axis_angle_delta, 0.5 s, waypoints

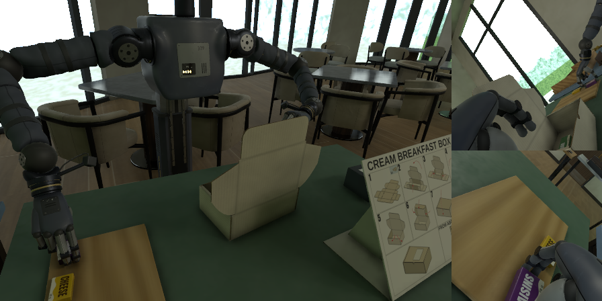R 444 -491 806, 0 0 -100, 100 1 0, 59, tips 15 10 124, 23 84 126, 6 84 125, -10 40 66, -21 39 59. L 419 180 941, 26 -66 -71, -26 66 -71, 27, tips 15 -26 124, 24 -67 125, 7 -68 125, -10 -40 66, -22 -39 60. Base. Camera 1042 -454 1311, -75 49 -44, 53 85 3

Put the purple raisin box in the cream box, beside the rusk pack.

right position: 0.0 -0.1 4.2; rotation: 0.01 0.59 0.81 0.5; gripper: 4.1; thumb: 0.0 1.3 -0.1; index: 0.0 -0.6 -0.1; middle: 0.0 -0.7 -0.1; ring: 0.0 0.0 -0.3; little: 0.1 0.0 -0.3
left position: 0.0 0.0 0.0; gripper: 2.6; thumb: 0.0 0.0 0.0; index: 0.0 0.0 0.0; middle: 0.0 0.0 0.0; ring: 0.0 0.0 0.0; little: 0.0 0.0 -0.1
base: 0.0 0.0 0.0
